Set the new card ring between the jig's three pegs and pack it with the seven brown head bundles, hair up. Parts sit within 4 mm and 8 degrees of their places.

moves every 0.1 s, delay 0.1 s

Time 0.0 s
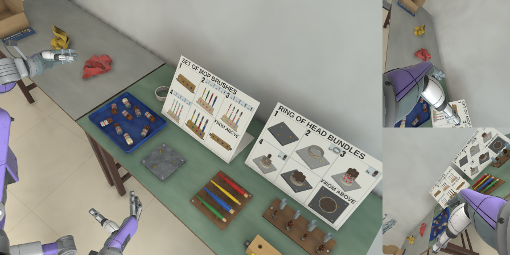C550 R449688343448512584585517550096t515488623i521606624m504606625r487607622e430740252 L402649463594516532535459416096t515512623i521394624m504394625r487393622e314678447

hold
R500497500e500493494 L500497500
R499490500e499481486 L499490499e497488498
R499481499e499469481 L499481499e494478497
R499475499e500462482 L498474499e493471495
R500474500e501463485 L499474500500500500500e493469495
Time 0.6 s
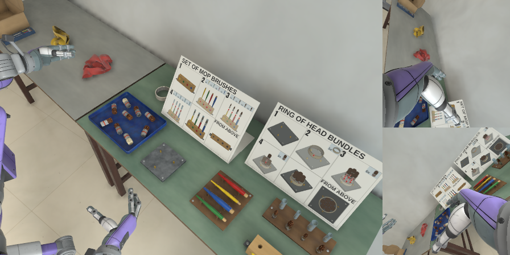C550 R449682343448512584585516550096t515488623i521606624m504606625r487607622e430733247 L402643462594515532535459416096t515512623i521394624m504394625r487393622e313673446

R501476500e500467489 L500476500e493470495
R501479500e498470490 L501480501e493473496
R501484500e495473490 L501484501e494476496
R500491501e494479490 L501491501e495482497
R501498500e496489493
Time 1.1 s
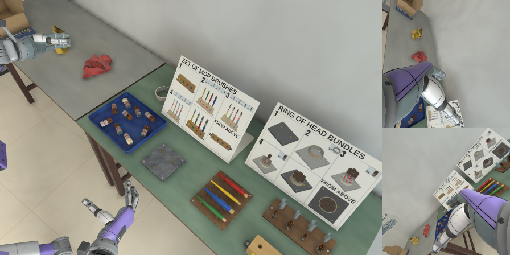C550 R449671343448512584585517550096t515488623i521606624m504606625r487607622e429713240 L402632463594515532535459416096t515512623i521394624m504394625r487393622e309657444

hold
hold
hold
hold
B504500504
B514501513
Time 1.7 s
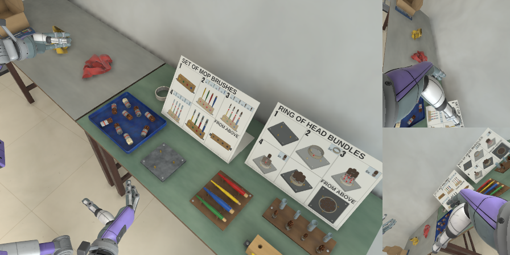C550 R449671343448512584585517550096t515488623i521606624m504606625r487607622e429713240 L402632463594515532535459416096t515512623i521394624m504394625r487393622e309657444

B528502526
B541504539
B552505549
B560506558
B564507561
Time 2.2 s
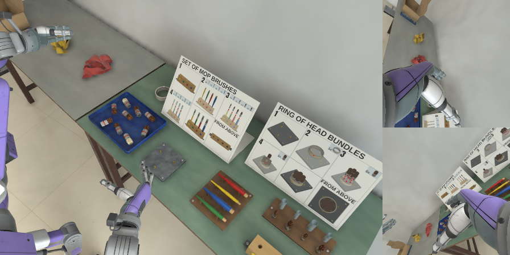C550 R461671366438512577578516560096t515488623i521606624m504606625r487607622e458712265 L400632479589515543545459421096t515512623i521394624m504394625r487393622e310657449

R500500501 B565507563
B562507560
B555506553
B547505545
B534503533
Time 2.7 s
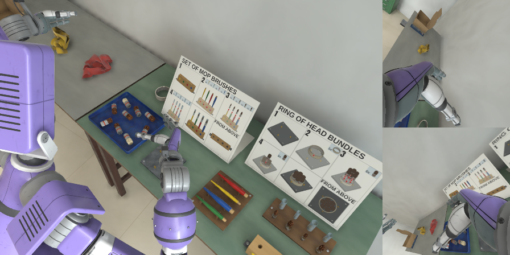C550 R476671409423512562564517575096t515488623i521606624m504606625r487607622e493713307 L393633506578515561561459432096t515512623i521394624m504394625r487393622e310657457

B521502521
hold
hold
hold
hold
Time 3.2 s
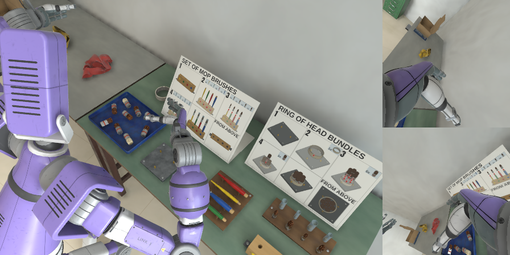C550 R478671419420512558560517579096t515488623i521606624m504606625r487607622e498713315 L389632512575515565564459435096t515512623i521394624m504394625r487393622e310657459

hold
hold
hold
hold
Lm500503500
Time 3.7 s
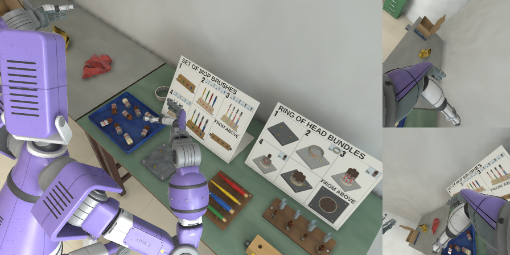C550 R478671419420512559560517578096t515488623i521606624m504606625r487607622e498712315 L390632512575515565564459435096t515512623i521394624m504394625r487393622e310657459

Li498500500m500520498r500513502
Li496500500m500547483r501546492
Li495500500m502555459r502561468
Lm503538454r502549450
Li498500500m502515468r502521458
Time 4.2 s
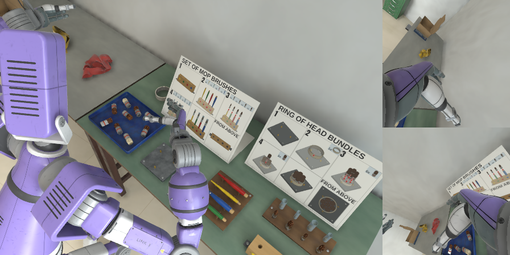C550 R478671419420512558560517578096t515488623i521606624m504606625r487607622e498712315 L390632512575515565564459435073t515512623i516395624m506454587r489456591e310657459

hold
Lr501501493
Lm500500499r500499495
L500502502
L500507507499501502500
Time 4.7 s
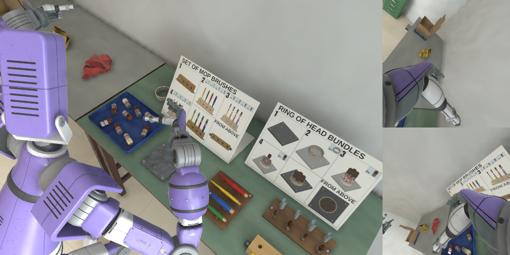C550 R478671419420512558560517578096t515488623i521606624m504606625r487607622e498712315 L390632512575515565564459435072t515512623i515395624m506457575r490460568e310657459

L500517515498503505500
L501529523496506508500
L504542529495509511500
L509556534495512514500
L516567534495515516500e510542512
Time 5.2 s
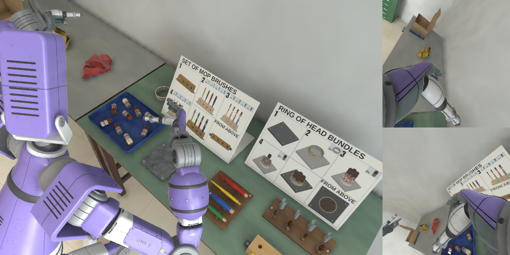C550 R478671419420512559560517578096t515488623i521606624m504606625r487607622e498712315 L391647522578529555563463431072t515512623i515394624m506457574r490460566e311666462

L526579531496518518500e518548514
L537584523497522520500e523551514
L548591514499526522500e530552513
L557591503501530522500e535550511
L562586491503531520500e537544508
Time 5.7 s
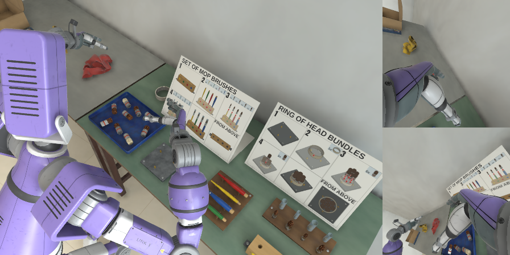C550 R478671419420512559560517578096t515488623i521606624m504606625r487607622e498712315 L412695532576562519538480410072t515512623i515394624m506457574r490460566e324695469

L565580481505532519500e539539506
L563569474507531517500
L558558471508529515500
L549545472509525512500
L535530477507518508500
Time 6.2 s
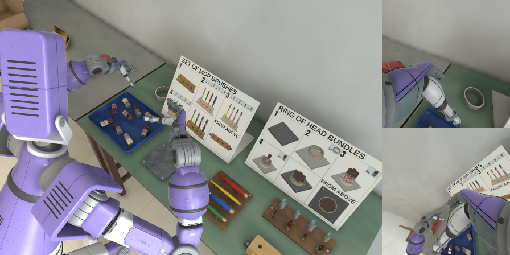C550 R478671419420512559560517578096t515488623i521606624m504606625r487607622e498712315 L439728520559581493495495400072t515512623i515394624m506457574r490460566e340709471

L523520483505512506500
L511508492502506502500
hold
L500500500500500500500
hold
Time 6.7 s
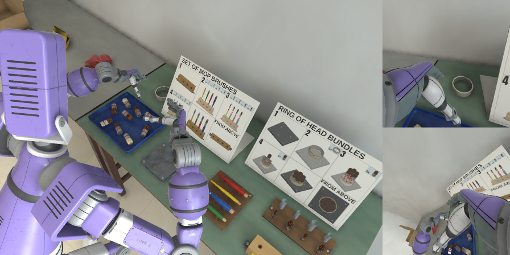C550 R478671419420512558560517578096t515488623i521606624m504606625r487607622e498712315 L447735514552585489479500402072t515512623i515394624m506457574r490460566e347713471

hold
L504501502
L511502505
L522505509
L532509513
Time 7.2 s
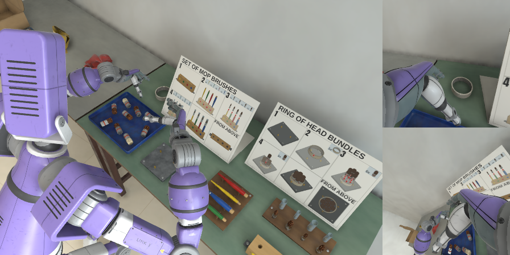C550 R478671419420512559560517578096t515488623i521606624m504606625r487607622e498712315 L451736516551585489479500402072t515512623i515394624m506457574r490460566e352714472

L537514515
L537516516
L531515513
L523512509
L513512506
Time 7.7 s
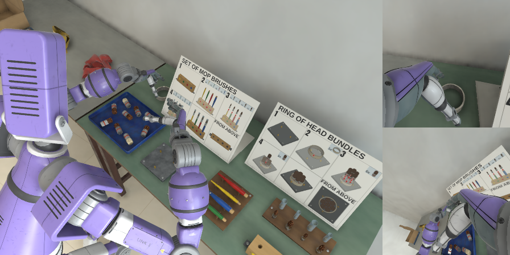C550 R478671419420512559560517578096t515488623i521606624m504606625r487607622e498712315 L468743523551585489479500402072t515512623i515394624m506457574r490460566e371715472

L505516502
L501518501
L500517500
L500514500
L499511500
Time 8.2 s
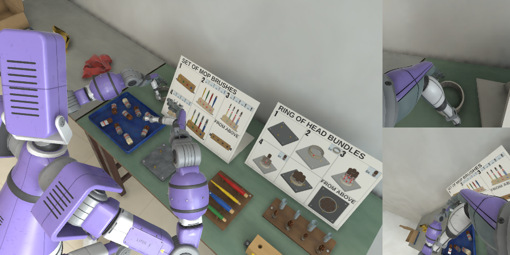C550 R478671419420512559560517578096t515488623i521606624m504606625r487607622e498712315 L470752524551585489479500402072t515512623i515394624m506457574r490460566e372717470

L499506500
L500503500
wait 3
Lt500495501i500504501
hold
Lt500496501i500505501
Lt500493501i500508501
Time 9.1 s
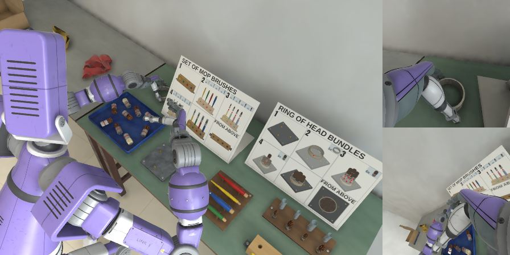C550 R478671419420512558560517578096t515488623i521606624m504606625r487607622e498712315 L469753524551585489480500402065t515508624i515398625m506457574r490460566e372718470

Lt500494500
Li500505500
Lt500497500i500504500
hold
Lt500491501i500507501m500500497r500500497
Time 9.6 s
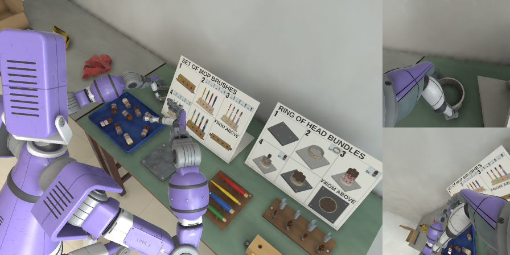C550 R478671419420512558560517578096t515488623i521606624m504606625r487607622e498712315 L469753524551585489480500402056t515502624i515406625m506457574r490460566e372718470

Lt500486501i500512501
R502500499499499498500 L500490500m500500497r500500497e500500500
R506500497498497494500 L500475500t500486501i500515501m500500497r500500497
R512501495497494489500 L496464497500502500500t501486501m500500497
R516503493496491484500 L488461492500504500500m500500497r500500497
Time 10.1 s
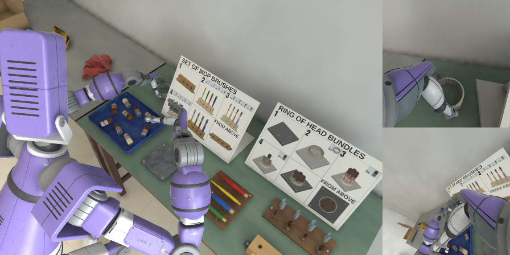C550 R480672417419520555558514581096t515488623i521606624m504606625r487607622e499710316 L469745523551585489479500402054t515500624i515407626m506456569r490460562e371716471

R520505491495488479500 L479467483500508500500m500500497r500499497
R523508489494487475500 L471476473500511500500
R526511488494487473500 L468487460500515500500m500500497r500499497
R526513487496488472500 L470495449499518500500
R524515487497489472500 L478500441499519500500m500500497r500499498e461499493
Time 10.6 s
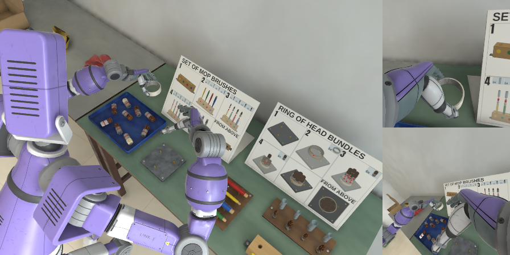C550 R491677412424555535544502590096t515488623i521606624m504606625r487607622e504704319 L457734510549585481462501407054t515500624i515407626m506456566r490459558e356713473

R524518487498490471500 L487502437499519500500
R524520487499490471500 L497503434499519500500
R524522487500491472500 L505504433499520501500t500486501m500498499r500499499
R524524487502492472500 L512505434499520501500
R523526486503492472500 L517506434499520500500
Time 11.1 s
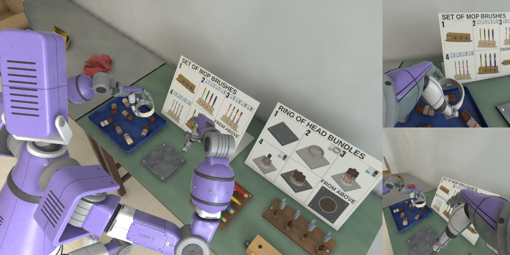C550 R506690404459588524522484596096t515488623i521606624m504606625r487607622e504700316 L454735473538585465432500427054t515501624i515407626m506455563r490457556e345714470

R523527485504493472500 L521507435499519500500
R523528485505495473500 L524508438500519500500
R523530485507495473500 L527510439500519500500
R522531485507496474500 L529511441500518500500
R521531486507497477500 L529511445499517500500
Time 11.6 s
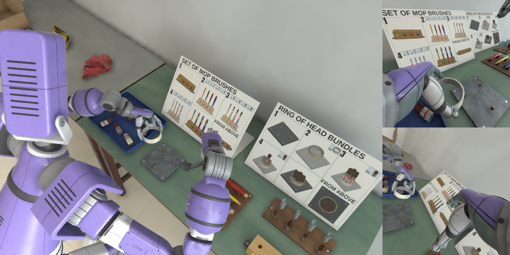C550 R518703397498595530503470595096t515488623i521606624m504606625r487607622e498704304 L464739444526585455413500451055t515501624i515407626m506455563r490457555e357721468

R519528487507498480500 L527511452499515500500
R515522490506499484500 L520510464500512500500
R510516493504499489500 L514507475500508500500
R505509497502499494500 L508504487500504500500
R502504499501500498500 L503502495
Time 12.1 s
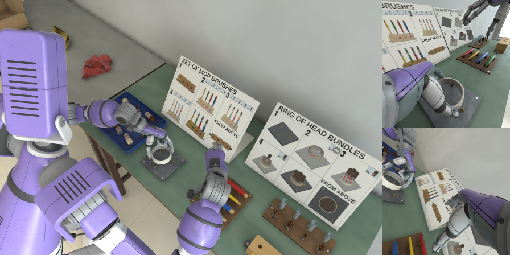C550 R527715392525588540490461592096t515488623i521606624m504606625r487607622e485717298 L475744423515585450404500472055t515501624i515407626m506454563r490457555e375726463

hold
L500500500
hold
L501501500500500499500
L500504500
L500506500501500499500
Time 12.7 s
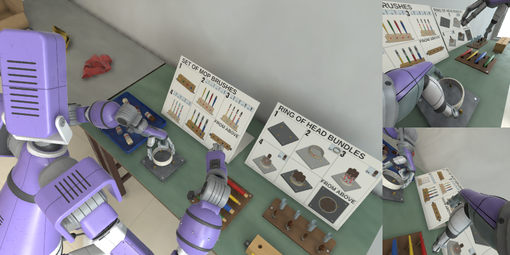C550 R528715392525588540490461592096t515488623i521606624m504606625r487607622e485718298 L475745423515585450404501472055t515501624i515407626m506454563r490457555e376726462

L501506500
L501506500
L500506500
L500506500
L500505500
